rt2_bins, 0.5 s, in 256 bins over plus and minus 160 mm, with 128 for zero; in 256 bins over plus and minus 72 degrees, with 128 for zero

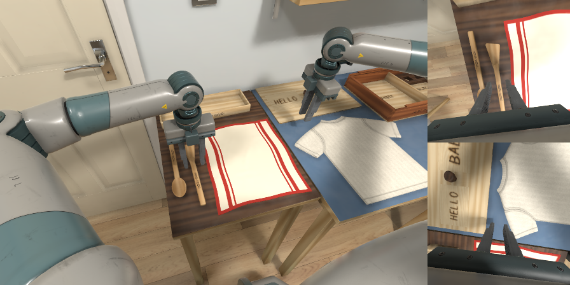R 620 -279 79, 8 0 -100, -100 1 -8, 26. L 534 147 55, 0 0 -100, 1 -100 0, 40. Base. Camera 104 182 598, 66 -15 -73, -25 -97 -2

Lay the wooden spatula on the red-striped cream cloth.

0 128 128 128 128 128 128 204 129 128 114 127 128 128 175 128 128 128
